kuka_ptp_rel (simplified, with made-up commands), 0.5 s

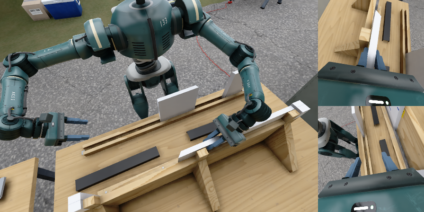R joints 69 92 -71 97 -43 85 -88, 361 -381 308, 0 73 -68, 100 0 0, 61. L joints 69 27 -66 67 -73 69 -62, 576 49 234, 1 -72 -69, -100 0 -2, 19. Torso joints 440. Base. Camera 716 -162 803, -56 14 -82, 36 93 -8

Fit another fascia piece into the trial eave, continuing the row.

R: PTP_REL {A1 0.00, A2 0.10, A3 0.00, A4 0.04, A5 0.05, A6 0.02, A7 -0.06}
L: PTP_REL {A1 0.26, A2 -0.38, A3 -0.03, A4 -0.74, A5 0.21, A6 0.66, A7 -0.35}
L: GRIP(36.0)
